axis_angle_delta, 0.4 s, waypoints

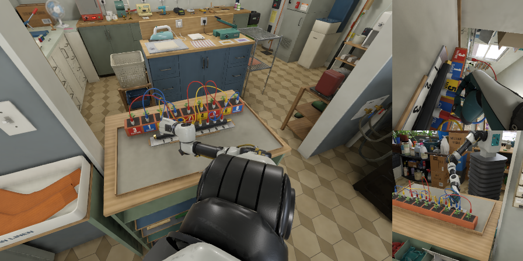R 445 -601 82, 38 -75 -54, 91 42 5, 0, tips 17 36 106, 19 54 108, 6 45 63, -10 42 56, -22 42 51. Base. Head -64 45. Camera 24 -76 704, 31 -63 -71, -90 -44 0

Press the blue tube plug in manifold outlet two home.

position: -0.3 0.0 0.0; rotation: -0.10 0.73 -0.68 0.6; gripper: 2.0; thumb: 0.0 -1.6 0.1; index: -0.2 2.1 -0.1; middle: 0.0 -0.2 0.9; ring: 0.0 -0.1 0.8; little: 0.1 -0.2 0.7
base: 0.0 0.0 0.0
